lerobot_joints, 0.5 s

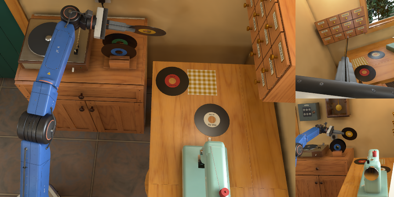R joints -35 39 46 -78 82 -71, 1181 245 1051, 69 -70 -19, -70 -57 -42, 1. Camera 631 -438 2131, 30 32 -90, 73 -68 1
{"j1.pos": -35.4, "j2.pos": 38.6, "j3.pos": 45.8, "j4.pos": -78.3, "j5.pos": 81.9, "j6.pos": -71.3, "grip.pos": 1}

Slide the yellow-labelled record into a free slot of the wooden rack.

{"j1.pos": -39.4, "j2.pos": 43.6, "j3.pos": 38.2, "j4.pos": -79.6, "j5.pos": 85.2, "j6.pos": -92.2, "grip.pos": 0}
